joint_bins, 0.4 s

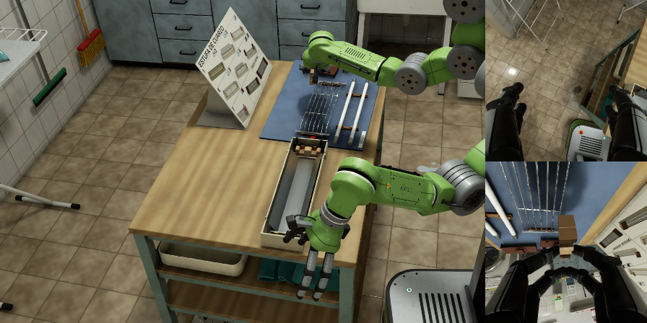R joints 30 -8 51 56 -11 -85 0, 476 -586 157, 10 -70 -71, 99 1 13, 14, tips 18 -15 146, 18 15 146, -18 6 142, -18 -5 142. L joints 30 -21 72 75 53 -125 120, 504 399 274, 43 8 -90, 21 -98 1, 126, tips 18 74 147, 18 -74 147, -18 -74 147, -18 74 147. Torso joints 781. Base. Camera 464 1168 1246, 13 -75 -65, -99 -9 -10

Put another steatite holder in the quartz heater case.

93 103 137 147 133 130 122 0 128 128 128 128 128 128 128 128 128 128 128 128 128 128 128 128 128 128 128 255 128 128 128 128 128 128 128 128 128 128 128 128 128 128 128 128
